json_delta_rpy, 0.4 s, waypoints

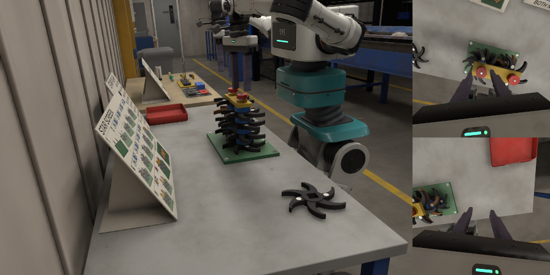R 318 -277 1052, 0 0 -100, -29 -96 0, 52. L 341 99 1040, 0 0 -100, 38 -93 0, 52. Base. Camera 657 1160 1272, -16 -92 -35, -98 20 -8

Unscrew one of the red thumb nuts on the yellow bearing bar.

{"right": {"position": {"x": 0.0, "y": 0.0, "z": 0.1}}, "left": {"position": {"x": 0.2, "y": -0.6, "z": -29.8}, "rotation": {"roll": -0.1, "pitch": -0.1, "yaw": 0.4}, "grip": 0.10}, "base": {"forward": -0.1, "left": 0.0, "turn_left": 0.0}}
